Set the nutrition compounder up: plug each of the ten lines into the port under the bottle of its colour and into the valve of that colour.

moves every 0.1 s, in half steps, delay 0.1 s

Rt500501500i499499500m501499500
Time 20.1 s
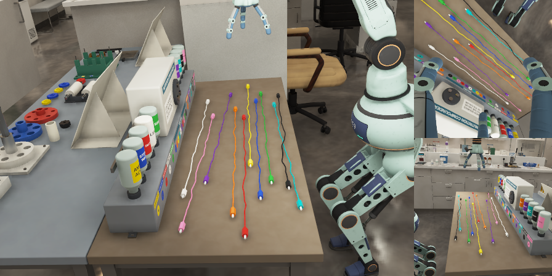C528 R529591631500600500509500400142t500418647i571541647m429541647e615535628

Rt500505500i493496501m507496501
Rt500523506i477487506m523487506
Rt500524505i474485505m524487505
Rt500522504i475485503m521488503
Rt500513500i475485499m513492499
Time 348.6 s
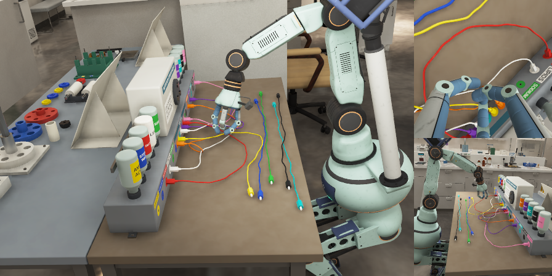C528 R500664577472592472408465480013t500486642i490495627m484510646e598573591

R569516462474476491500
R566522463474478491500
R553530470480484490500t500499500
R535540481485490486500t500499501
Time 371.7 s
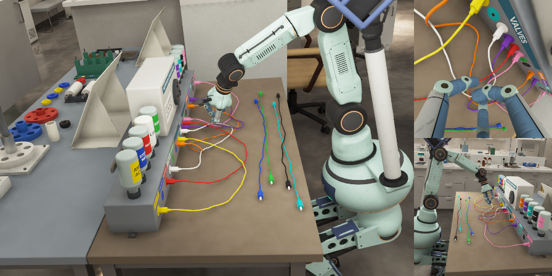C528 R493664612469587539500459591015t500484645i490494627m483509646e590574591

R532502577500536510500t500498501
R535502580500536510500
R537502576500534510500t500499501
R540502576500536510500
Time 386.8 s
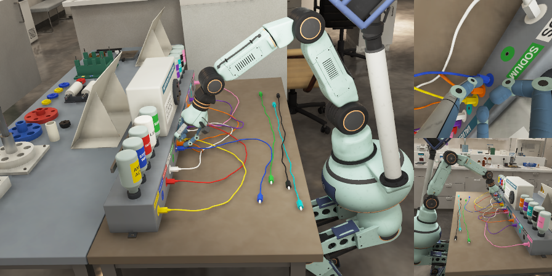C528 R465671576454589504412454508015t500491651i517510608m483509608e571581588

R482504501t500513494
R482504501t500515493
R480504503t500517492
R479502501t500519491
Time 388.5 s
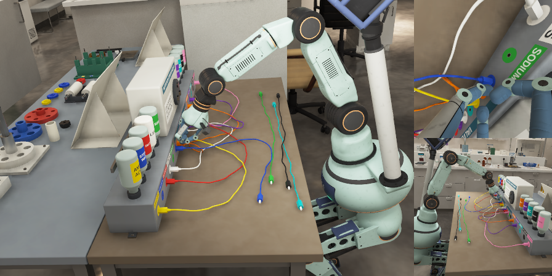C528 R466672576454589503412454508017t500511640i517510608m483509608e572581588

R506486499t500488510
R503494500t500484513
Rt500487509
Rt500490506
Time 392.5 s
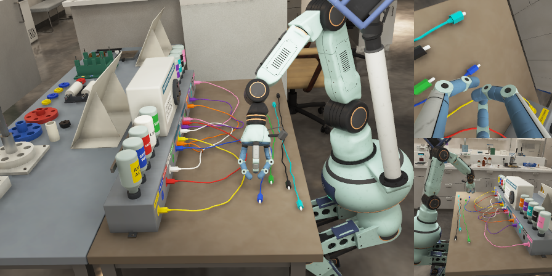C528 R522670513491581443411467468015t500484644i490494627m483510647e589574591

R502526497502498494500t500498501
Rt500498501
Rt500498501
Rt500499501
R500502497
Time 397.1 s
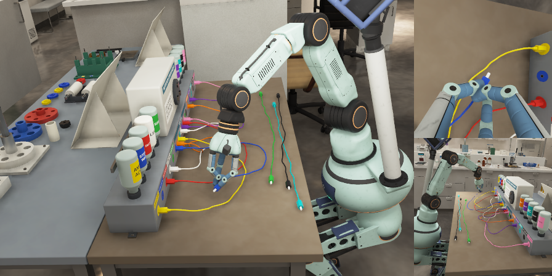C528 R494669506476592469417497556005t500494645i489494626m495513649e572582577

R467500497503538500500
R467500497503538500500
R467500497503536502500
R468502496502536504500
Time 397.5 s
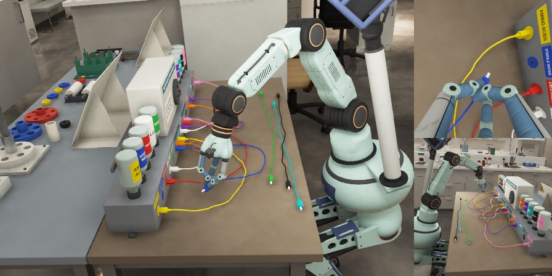C528 R486669506469593479436496577005t500494645i489494626m495513648e569584573

R465500496501536506500
R465502496501536506500
R464504498500536507500
R462504496498536509500
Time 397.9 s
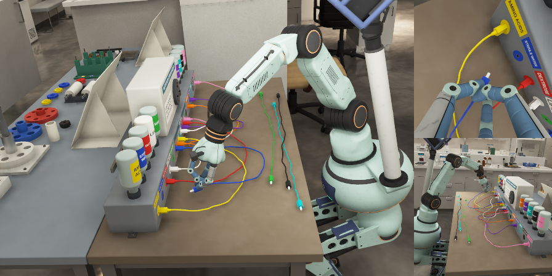C528 R478669505462592490459493591005t500494645i489494626m495513648e565588568

R461506498497536510500
R458510498497536510500
R456514499499534512500
R454520500498526509500
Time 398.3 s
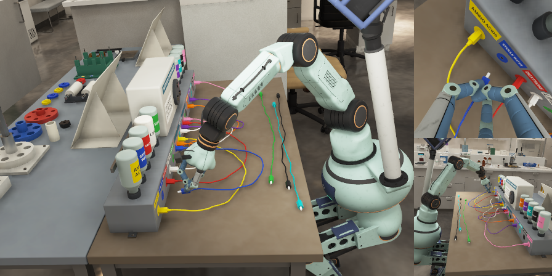C528 R469671505454589500485493599005t500494645i489494626m495513648e561593563

R459520501498516506500
R475512503
hold
R500500500502500501500
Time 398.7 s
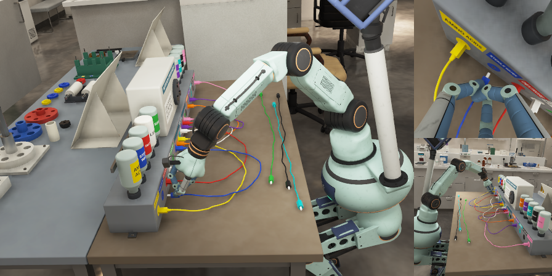C528 R462674506451587504496493600005t500494645i489494626m495513648e556598559

R500500500
hold
hold
R497500500500502500500
R493500500500504500500
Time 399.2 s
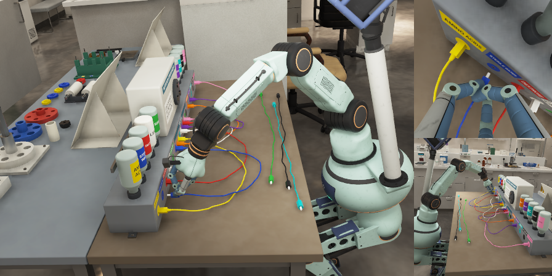C528 R462674506450587505496492600005t500494645i489494626m495513648e556598559

R490500500498504499500
R490500500498504499500
R492500501501504498500
R492502501501504498500
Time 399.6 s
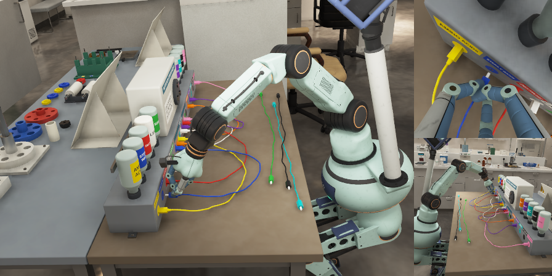C528 R460674506451587505499493600005t500494645i489494626m495513648e555600558

R490502500
R492500501499502502500
R496502499500500510500
R500504500502498514500
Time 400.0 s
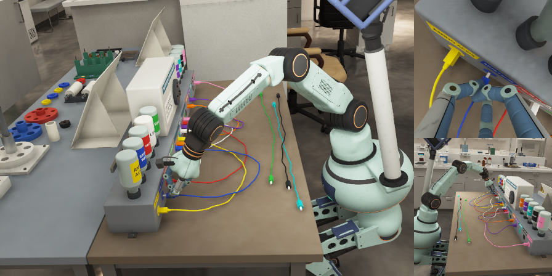C528 R459674506452587507501493600005t500494645i489494626m495513648e553602557

R499500502500492503500
R495496506500488487500
R490494503499498482500
R492496497499510482500
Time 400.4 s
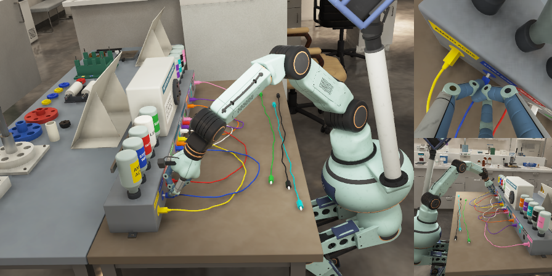C528 R458674506450587505496492600005t500494645i489494626m495513648e554600558

R495500494499516494500
R499504494501516511500
R501504498501504516500
R499504502501492511500
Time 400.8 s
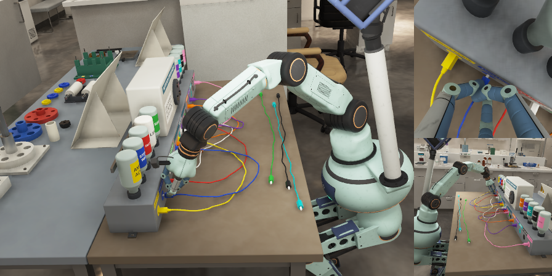C528 R458674506454588509505493600005t500494645i489494626m495513648e552604555

R495500504500492503500
R492500501499496494500
R490500503
R492500501499500494500
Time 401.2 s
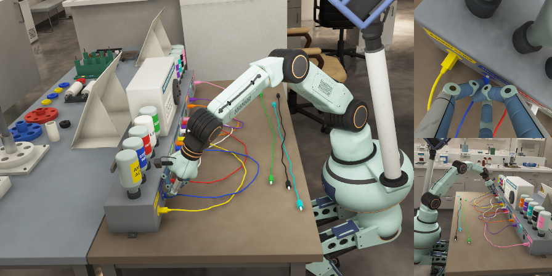C528 R457674506451587507501493600005t500494645i489494626m495513648e552603556

R494500501501500498500
R494502501500500503500
R497502500
R500502500
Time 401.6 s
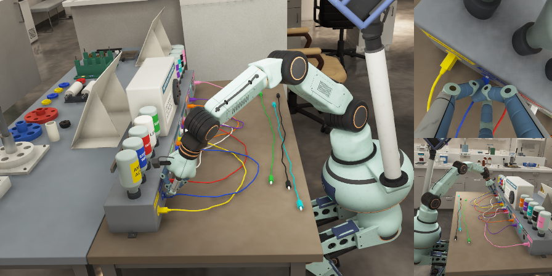C528 R457674506452588507501493600005t500494645i489494626m495513649e552603556

hold
hold
Rt500489502m496500500
Rt500484499m489506500
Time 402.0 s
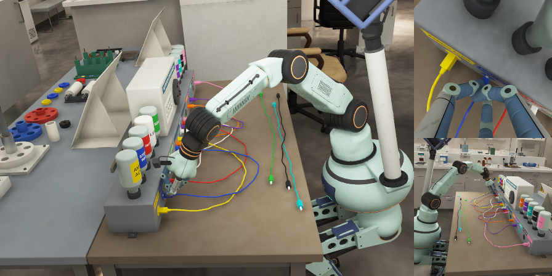C528 R457674506452587507501493600005t500494645i489494626m495513648e552603556

Rt500486497m490507499
Rt500483499m490507500
Rt500493502m495498500
Rt500499503m497494500
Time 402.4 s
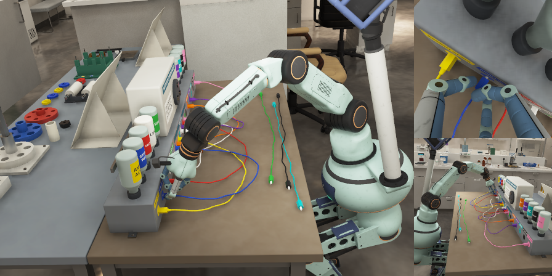C528 R456674506452587507501493600020t500480643i490494627m487518648e552603556

Rt500504502m499493499
Rt500503501
Rm500497499
Rm499497499
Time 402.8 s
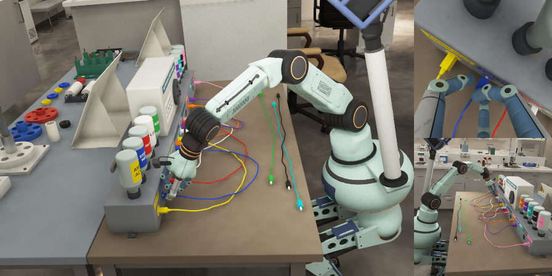C528 R457674506452587507501493600022t500476646i490494627m483512647e552603556

Rm499496499
Rm499496499
Rm500497499
hold
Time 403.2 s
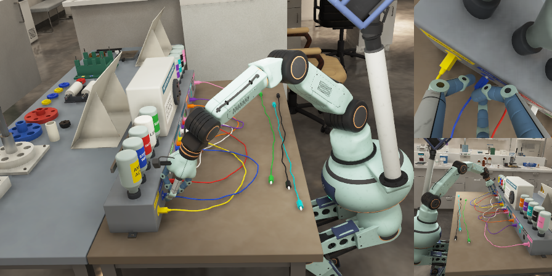C528 R457674506452587507501493600021t500477646i490494627m482510647e552603556

Rm501500500
R506498499500498500500m502502500
R517494498503492500500m502503501
R524490498514474498500
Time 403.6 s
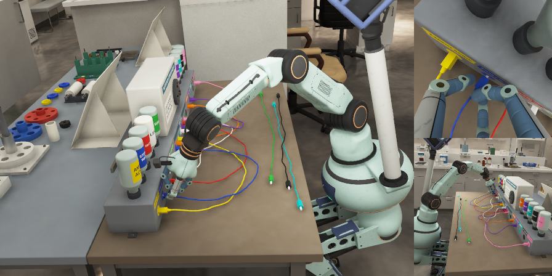C528 R457674506452587507500493600021t500477646i490494627m482510646e552603557

R521490499528450496500m499500500
R516492499539426495500
R513496500545414494500
R508498499548406494500m499499500
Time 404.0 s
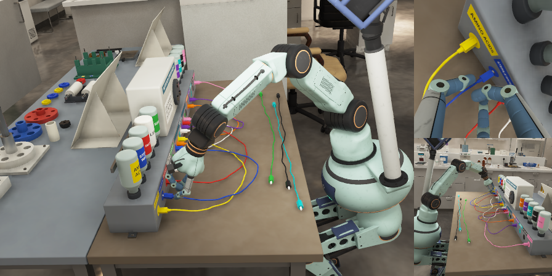C528 R462672506452587506458472586021t500477646i490494627m482511647e555599558

R503498500550406493500
R499500502548408494500
R500500500542420494500
R500500500530442498500
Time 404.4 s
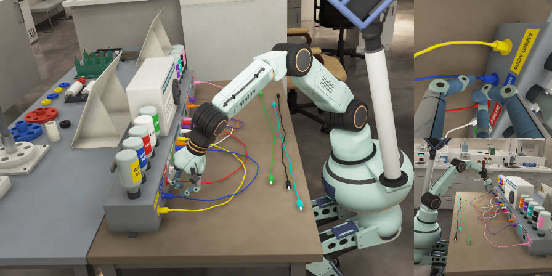C528 R462672506453588504416454527021t500477646i490494627m482510647e556598559

R500500500514474498500
hold
hold
hold
R498502499t500517501i518510490m504498479
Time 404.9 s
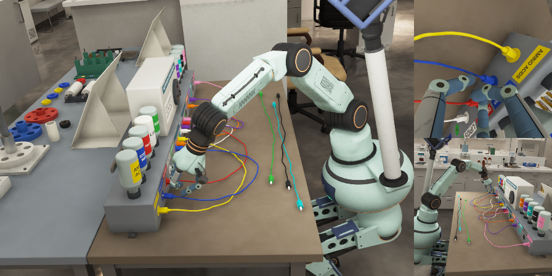C528 R463672506454588504412453507021t500477646i490494627m482510647e556599559

R498502499499500502500t500522500i525515484m502499462
R498504499i522513486m500500467
R498506499t500510499
R498510499i505503498m497502495
